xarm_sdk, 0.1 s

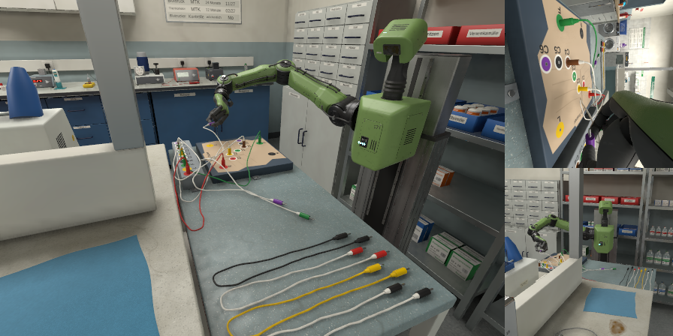R 544 -445 100, 77 6 -64, -6 100 2, 2, tips 17 35 106, 19 57 108, 7 45 63, -10 43 55. Base. Camera 933 501 411, -48 -76 -45, -85 53 1
arm.set_servo_cartesian([543.7, -445.5, 100.1, 178.0, 50.4, -178.0])
arm.set_gripper_position(14)
arm.move_thumb(17.4, 34.6, 105.8)
arm.move_index(18.8, 57.0, 108.2)
arm.move_middle(6.7, 45.4, 62.8)
arm.move_ring(-10.3, 43.1, 55.3)
base.move(0.0, 0.0, 0.0)

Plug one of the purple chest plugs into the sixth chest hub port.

arm.set_servo_cartesian([534.7, -410.7, 80.5, 176.0, 52.6, -174.1])
arm.set_gripper_position(0)
arm.move_thumb(18.6, 46.7, 99.8)
arm.move_index(21.4, 43.2, 99.2)
arm.move_middle(6.7, 44.9, 63.2)
arm.move_ring(-10.2, 42.7, 55.7)
